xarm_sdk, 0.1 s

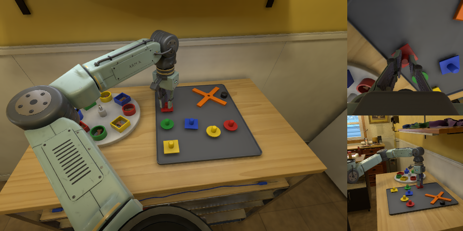R 738 -45 911, 0 0 -100, -60 -80 0, 17. Base. Head -7 45. Camera 237 -10 1346, 70 -9 -71, -13 -99 0
arm.set_servo_cartesian([738.1, -44.9, 911.1, 179.8, 0.2, -37.2])
arm.set_gripper_position(121)
base.move(0.0, 0.0, 0.0)
head.move(-7.2, 45.4)

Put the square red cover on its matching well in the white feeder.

arm.set_servo_cartesian([730.5, -33.8, 937.1, 180.1, -0.2, -38.7])
arm.set_gripper_position(102)
